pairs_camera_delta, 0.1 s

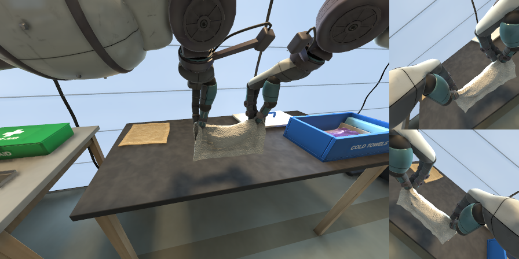R 195 -38 408, 1 88 48, -35 -44 82, 0, tips 22 51 152, 29 71 155, 6 69 153. L 22 -25 379, 0 88 48, 5 47 -88, 0, tips 21 -51 152, 27 -69 154, 5 -67 153. Base. Head -11 29. Camera 407, 0 -88 -48

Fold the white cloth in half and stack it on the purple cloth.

R: position x=+1 y=+0 z=+0 thumb thumb_x=+3 thumb_y=+28 thumb_z=-12 index index_x=+0 index_y=-22 index_z=-9 middle middle_x=+1 middle_y=-8 middle_z=-4 | L: position x=+1 y=+0 z=+0 thumb thumb_x=+4 thumb_y=-28 thumb_z=-13 index index_x=+2 index_y=+21 index_z=-9 middle middle_x=+1 middle_y=+9 middle_z=-4 | base forward=-2 left=-30 turn_left=+0.0 | head pan=-0.1 tilt=+0.0
